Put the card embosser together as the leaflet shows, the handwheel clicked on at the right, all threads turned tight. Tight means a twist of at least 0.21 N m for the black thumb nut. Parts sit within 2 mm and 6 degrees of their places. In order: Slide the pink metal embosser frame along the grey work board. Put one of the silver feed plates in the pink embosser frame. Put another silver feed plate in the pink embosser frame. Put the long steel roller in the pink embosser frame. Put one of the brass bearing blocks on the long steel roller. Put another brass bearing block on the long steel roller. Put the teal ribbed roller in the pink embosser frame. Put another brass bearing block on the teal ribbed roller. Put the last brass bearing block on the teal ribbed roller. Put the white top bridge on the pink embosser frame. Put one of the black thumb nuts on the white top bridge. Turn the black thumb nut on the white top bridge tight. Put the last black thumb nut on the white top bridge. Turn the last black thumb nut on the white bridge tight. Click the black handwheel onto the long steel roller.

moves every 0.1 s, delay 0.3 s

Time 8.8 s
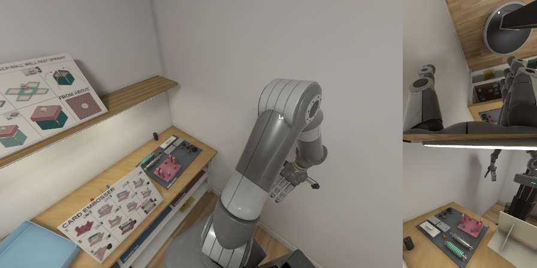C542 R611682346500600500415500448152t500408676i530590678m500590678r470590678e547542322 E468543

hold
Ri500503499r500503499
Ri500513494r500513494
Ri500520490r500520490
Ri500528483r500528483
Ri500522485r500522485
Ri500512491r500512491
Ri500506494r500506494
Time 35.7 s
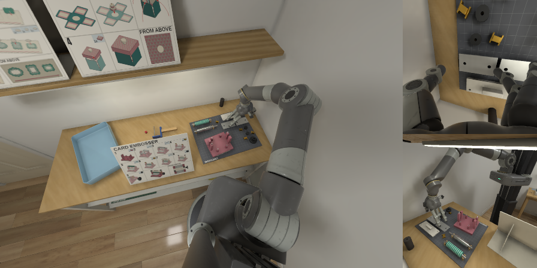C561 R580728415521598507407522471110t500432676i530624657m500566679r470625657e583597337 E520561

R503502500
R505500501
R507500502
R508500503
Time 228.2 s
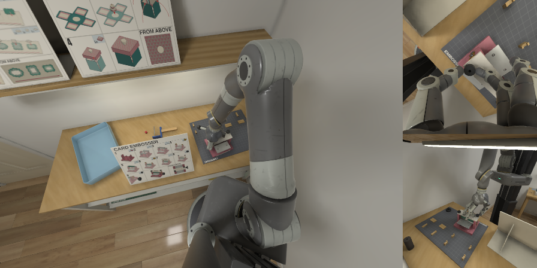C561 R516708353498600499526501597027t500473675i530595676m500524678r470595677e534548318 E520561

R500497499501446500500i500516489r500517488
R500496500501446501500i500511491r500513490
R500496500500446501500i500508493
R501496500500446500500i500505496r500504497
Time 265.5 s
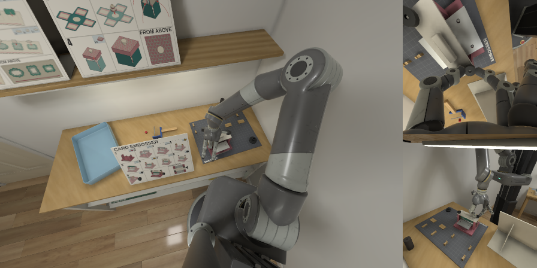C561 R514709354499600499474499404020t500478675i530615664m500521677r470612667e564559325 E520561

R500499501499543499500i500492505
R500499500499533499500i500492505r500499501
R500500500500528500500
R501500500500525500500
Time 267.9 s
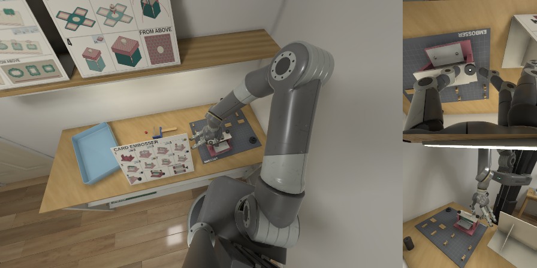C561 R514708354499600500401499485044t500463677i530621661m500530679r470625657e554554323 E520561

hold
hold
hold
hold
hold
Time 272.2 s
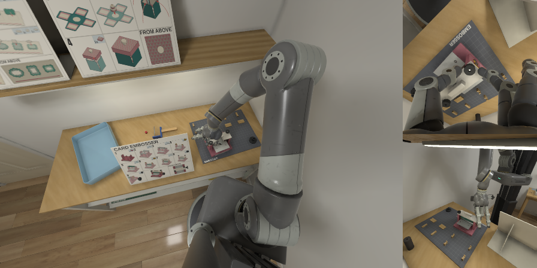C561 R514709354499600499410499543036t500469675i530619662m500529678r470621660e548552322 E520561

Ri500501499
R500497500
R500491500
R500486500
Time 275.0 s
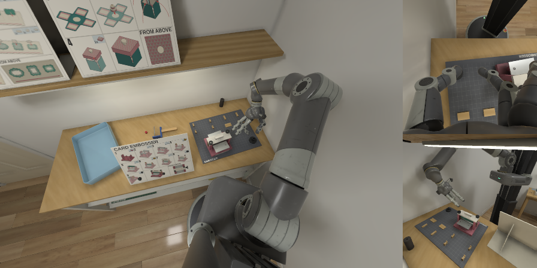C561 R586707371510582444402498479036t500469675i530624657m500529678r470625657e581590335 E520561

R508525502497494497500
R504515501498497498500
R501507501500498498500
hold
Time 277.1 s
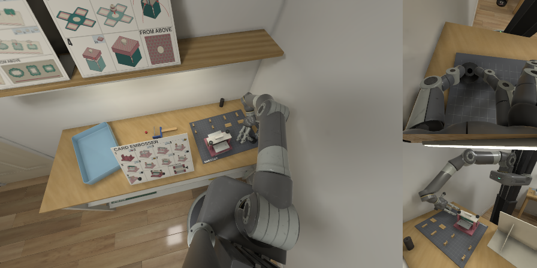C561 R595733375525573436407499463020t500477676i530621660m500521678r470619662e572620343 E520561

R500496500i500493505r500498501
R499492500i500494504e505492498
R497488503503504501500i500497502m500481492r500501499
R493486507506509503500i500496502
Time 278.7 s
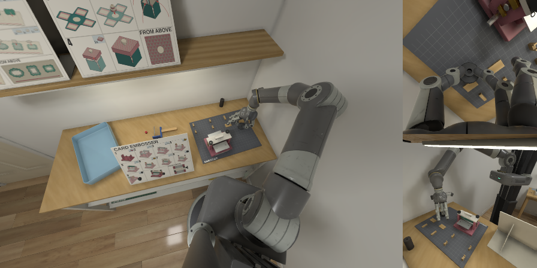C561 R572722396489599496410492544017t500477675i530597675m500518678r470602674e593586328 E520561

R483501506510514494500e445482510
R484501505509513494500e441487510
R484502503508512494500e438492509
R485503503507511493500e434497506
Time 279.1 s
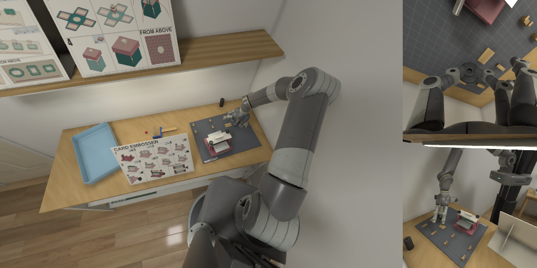C561 R564722400499599516424489564017t500477675i530595676m500518678r470602674e576575331 E520561

R485503503506511493500e431502504
R485502503506510493500e430506500
R485502504507511492500e429511497
R482503504507513491500e429517494
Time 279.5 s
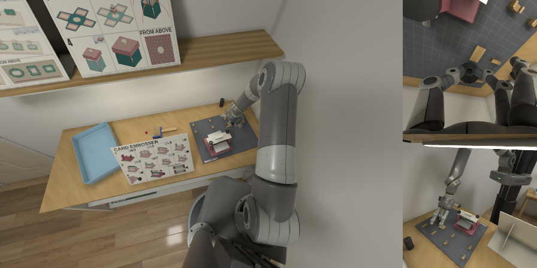C561 R556724402513595527438486577017t500477675i530595676m500518678r470602674e544571335 E520561

R479503506507514489500e433522491
R479503506507515488500e444525491
R479504507507516488500
R476505508507518485500e450539490
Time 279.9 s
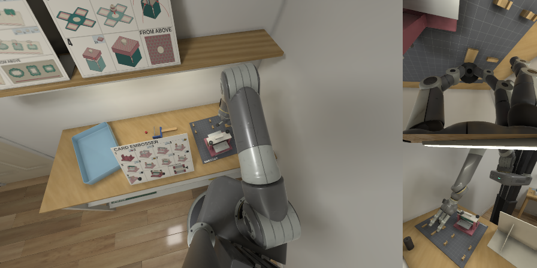C561 R550725404526591532450485585017t500477675i530595676m500518678r470602674e522575334 E520561

R472506509507521483500e447554488
R470507508505520483500e457560489
R474509506503516485500
R483510503502511490500
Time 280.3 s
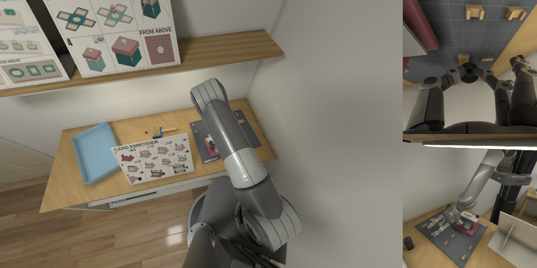C561 R540726407554579530473483595017t500477675i530595676m500518678r470602674e495594330 E520561

R492510501501505495500
R497508501501501498500
R500506500
R501504500
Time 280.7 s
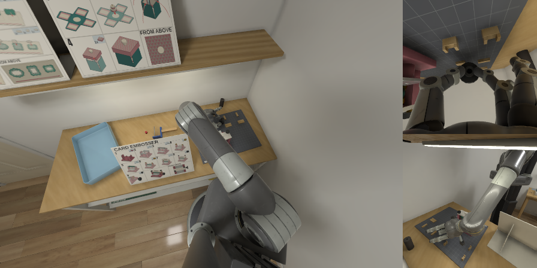C561 R531730409572567519492482598017t500477675i530595676m500518678r470602674e489613328 E520561

R500502500
hold
hold
hold
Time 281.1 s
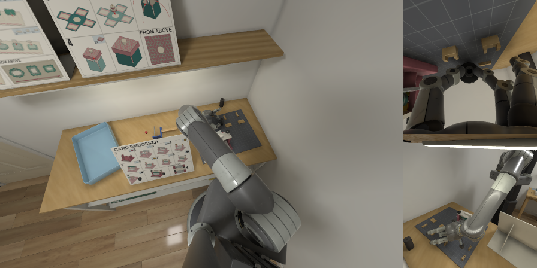C561 R531732409573566519492481598017t500477675i530595676m500518678r470602674e489615328 E520561

R500501501500500499500
R501502501
R501503500500499499500
R501503500500499499500
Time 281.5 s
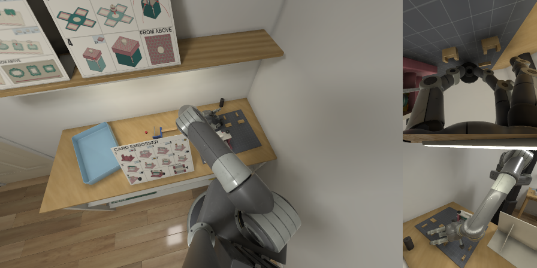C561 R531733410573566519492481598017t500477675i530595676m500518678r470602674e489616328 E520561

hold
hold
hold
Rt500506498m500490496r500503498
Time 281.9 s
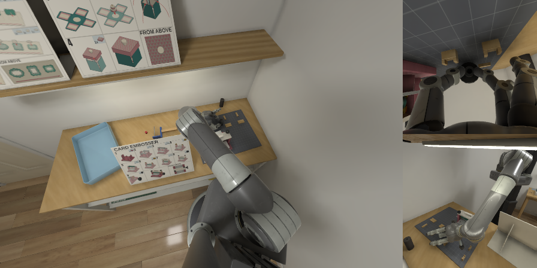C561 R531734410574565519491481598017t500477675i530595676m500518678r470602674e489618328 E520561

Rt500499500m500499500r500501500
Rt500498500m500501500
Rt500497500m500502500
Rt500497500m500503500
Rt500492500i500508496m500510500r500507496
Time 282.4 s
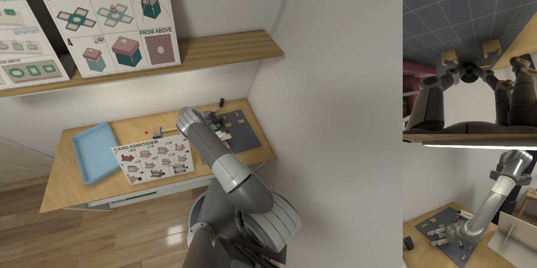C561 R531734410574565520491481598020t500476675i530595676m500519678r470601675e489618328 E520561

Rt500484500i500518490m500517500r500513491
Rt500479500i500520488m500522500r500511492
Rt500484500i500518488r500510493
R500500500500500501500i500513490r500512491
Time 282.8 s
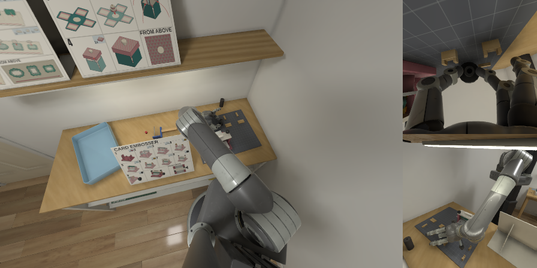C561 R531734410574565520491481598031t500471676i530599674m500526678r470605672e489618328 E520561

R501499500499499506500i500509493r500510492
R502498500498499512500r500506494
R504497500497499519500i500503498r500504496
R504498500496499524500r500503497
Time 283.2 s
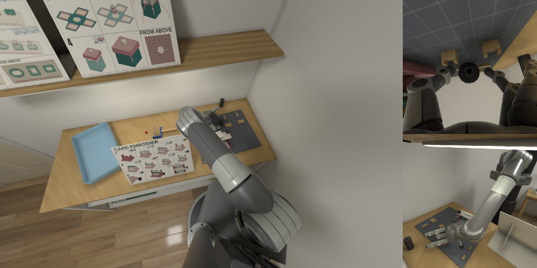C561 R531734410572566520491481598067t500454676i530620660m500544678r470620661e489618328 E520561

R504497501496498528500r500505496
R504497501495498529500e565458518
R505496501495498529500e568468515
R505498500496499528500i500502498r500501499e572479513
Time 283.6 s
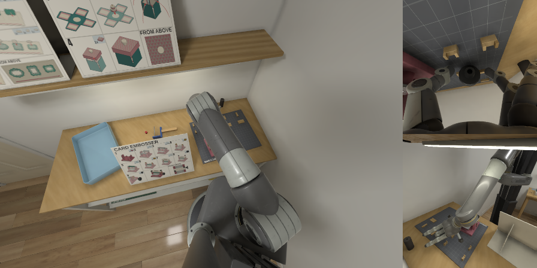C561 R532734410550585517494484598068t500453676i530624658m500545678r470621660e500602334 E520561

R504498501496499527500e577488510
R505499501496498527500e579499507
R505499502496498527500e578509503
R506499502496498527500e576519500
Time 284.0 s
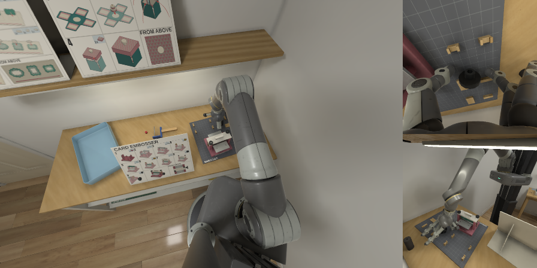C561 R533733410511599512497488599068t500453676i530623658m500545678r470625657e527588340 E520561

R507499501496499525500
R509500501497499520500
R510501501498499514500
R510501501499500508500
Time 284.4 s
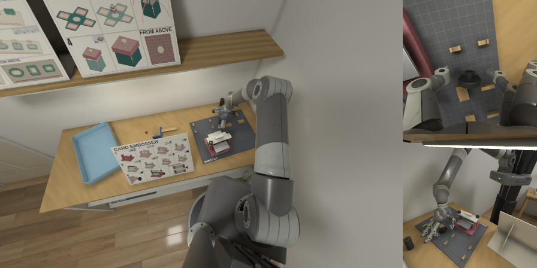C561 R534733410474596506497493600068t500453676i530623659m500545678r470625657e558590342 E520561

R510502500
R508501499
R506501499
R504501500
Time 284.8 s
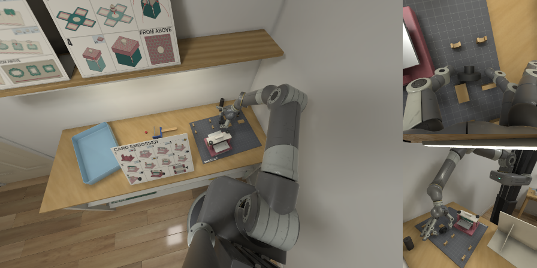C561 R537733411458591504497495600068t500453676i530623659m500545678r470625657e575599340 E520561

hold
hold
Rt500501500i500502498m500499500
R501500500500497500500t500509500m500491500
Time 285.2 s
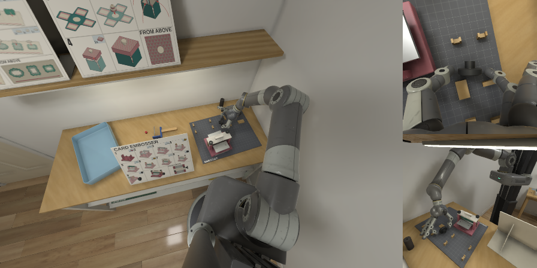C561 R540733410458591503497495600068t500453676i530623659m500545678r470625657e577600340 E520561

R502500500500495501500t500512500m500488500
Rt500502500i500502498m500497499
R501500500500499500500t500509498i500500499m500488497r500496503
Rt500515497i500497503m500477494r500493506
Rt500521495i500494505m500470491r500493506
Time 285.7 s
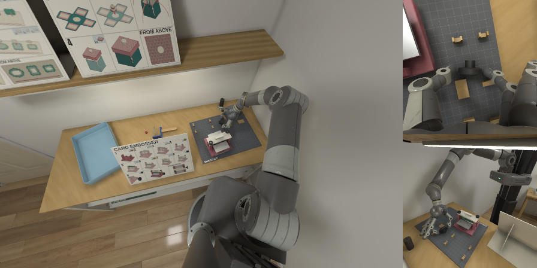C561 R540733410457590502493495600053t500460676i530622659m500537678r470625657e577601340 E520561

Ri500493505r500492506
Rt500520495i500492506m500471491r500492506
Ri500493505r500492506
Ri500493505r500492505
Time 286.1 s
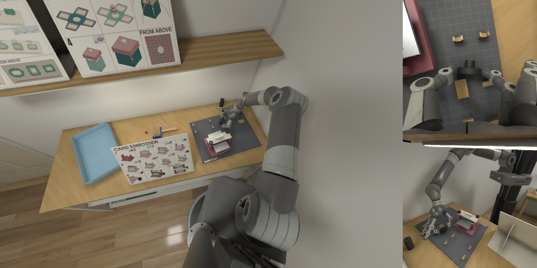C561 R540733410457590501492495600049t500462675i530618663m500534677r470619661e577601340 E520561

Ri500495503r500492505
Rr500492505
R500499500r500492505
R502496498500499500500i500497501r500493504
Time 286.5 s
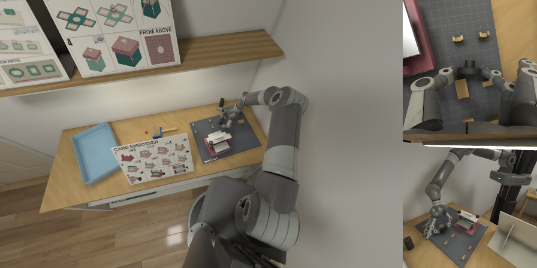C561 R540733410457590501492495600049t500462675i530609669m500534677r470610668e577601340 E520561

R506492493500498500500i500496502r500496502
R514489485500496500500i500495503
R522488476500493500500i500494503r500498500
R530490467500490500500
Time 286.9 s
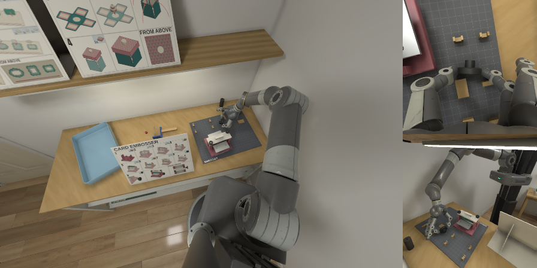C561 R541732410457590501491495599049t500462675i530604672m500534677r470600675e578599339 E520561

R535494461499488501500i500498501r500497501
R536498460499488501500i500498501r500497501
R533502462499488500500
R523504467499490500500
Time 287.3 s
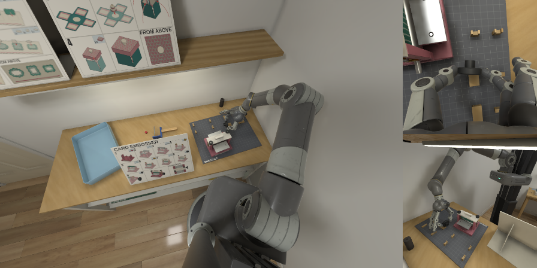C561 R552728398458591497479494598049t500462675i530598675m500534677r470597675e588591333 E520561

R512505475499493500500
R502503485
R496502492499499500500
R495500497
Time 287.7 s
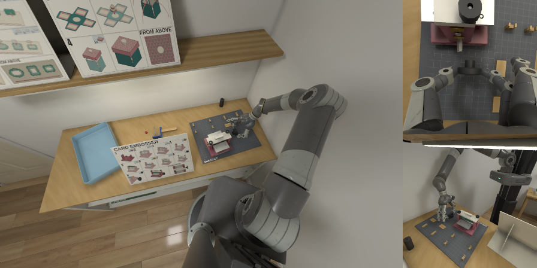C561 R563728383458590490465494594049t500462675i530597676m500534677r470594676e595589328 E520561

R497500499
hold
hold
hold
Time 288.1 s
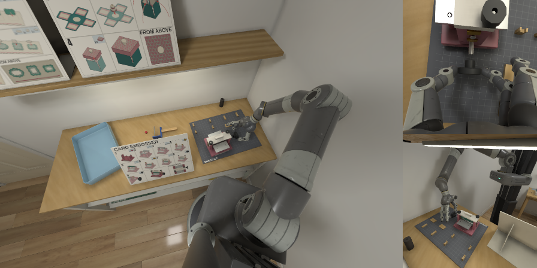C561 R563729379458590488463495593049t500462675i530597676m500534677r470594676e596588327 E520561

R499500500
R497500499500499500500
R496500498
R496500498
R495499498
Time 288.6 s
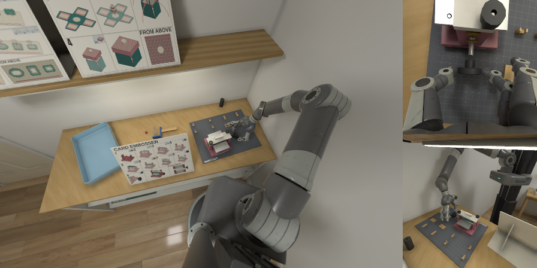C561 R563729379458590488462495593049t500462675i530597676m500534677r470594676e595588328 E520561

R495499498500499500500
R495500498
R495500498
R495500498
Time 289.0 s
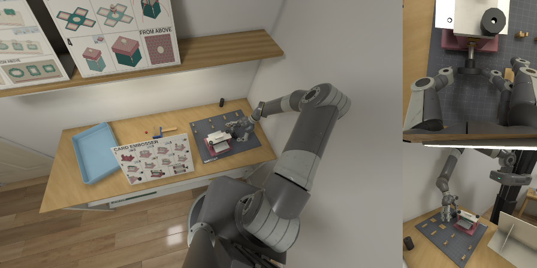C561 R560729378459590488461495592049t500462675i530597676m500534677r470594676e594587328 E520561

R496500498
R495500498
R495500498
R495500498
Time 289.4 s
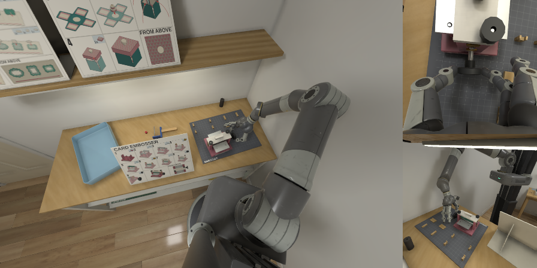C561 R559729377459590487461495592049t500462675i530597676m500534677r470594676e594587328 E520561

R496500498
R497500498
hold
hold
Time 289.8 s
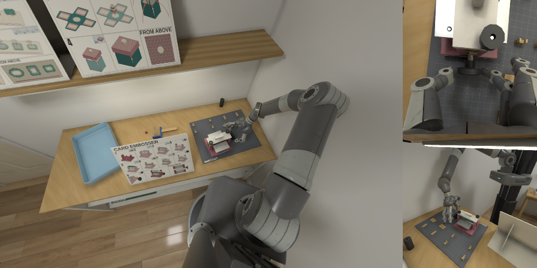C561 R557730376459590488461495592049t500462675i530597676m500535677r470594676e593586328 E520561

hold
R499500499
R501500500
R502500501
R504500501
R505500502
R500500500500500500500
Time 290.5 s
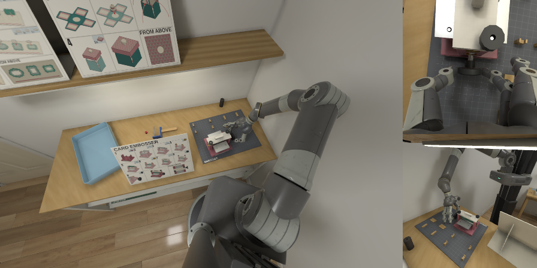C561 R557729376459590488461495592049t500462675i530597676m500535677r470594676e593586328 E520561

hold
hold
hold
hold
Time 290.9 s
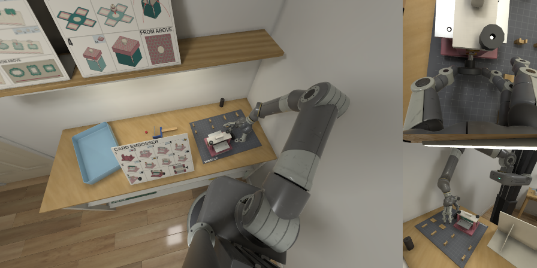C561 R557729376458590488462495592049t500462675i530597676m500535677r470594676e593587328 E520561

hold
Rt500519495i500499500m500473492
R500500500t500509498m500486497
Rt500499500i500501500m500500501
Rt500498500i500501500m500501500
R499500499t500497500m500502500
Rt500497500m500503500
Rt500494500i500509495m500506500r500510495
R500500500t500495500i500515491m500506500r500520489
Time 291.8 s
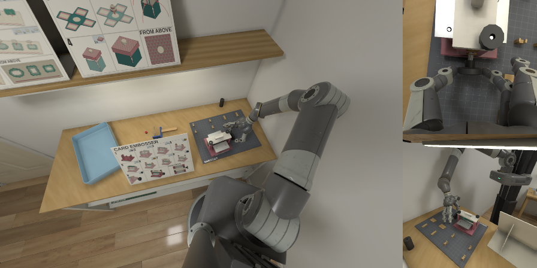C561 R557729376458590488461495592053t500460676i530597676m500537678r470594676e593587328 E520561

R501499500i500520487r500518490
R502494501i500518487r500515490
R504488502i500513490r500512491
R506482502i500508493r500510492
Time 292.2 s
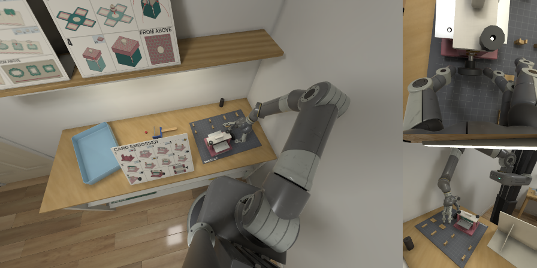C561 R557729376458590487461495592063t500456676i530607670m500542678r470607670e593587328 E520561

R507477502r500507494
R508475503i500503498r500504497
R508475503
R508475503
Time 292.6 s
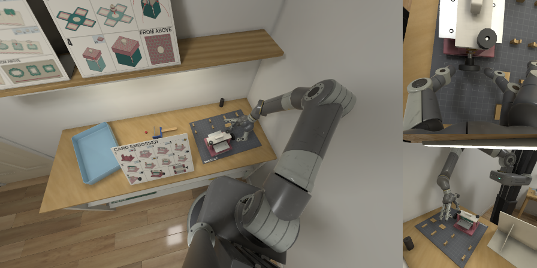C561 R559723377458590488461495592065t500455675i530622659m500543678r470621659e594583327 E520561

R508476503
R506480503
R504486502
R502493501
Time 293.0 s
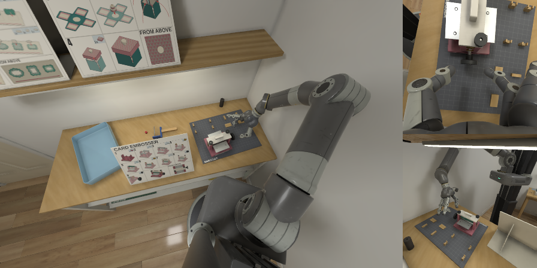C561 R562712378459590488461495592065t500455675i530625657m500543678r470625657e594575323 E520561

hold
hold
hold
hold
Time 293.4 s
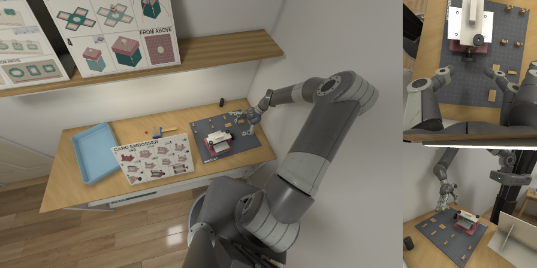C561 R564707379458590488461495592065t500455675i530625657m500543678r470624657e593572321 E520561

hold
hold
hold
hold
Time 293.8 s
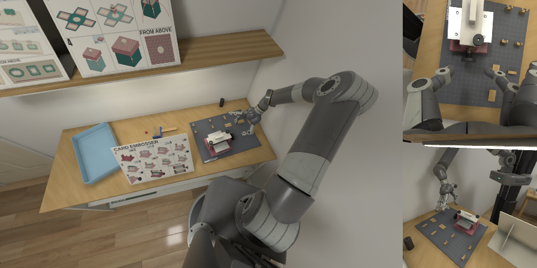C561 R564707379458590487461495592065t500455675i530625657m500543678r470624657e593572321 E520561

hold
hold
hold
hold
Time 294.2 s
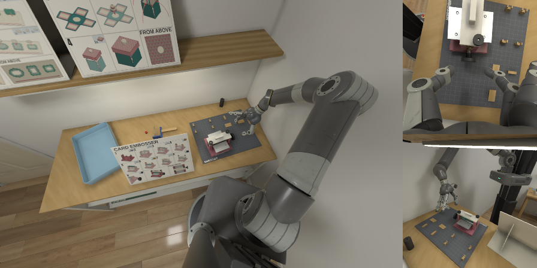C561 R564707379458590487461495592065t500455675i530625657m500543678r470624657e593572321 E520561

done
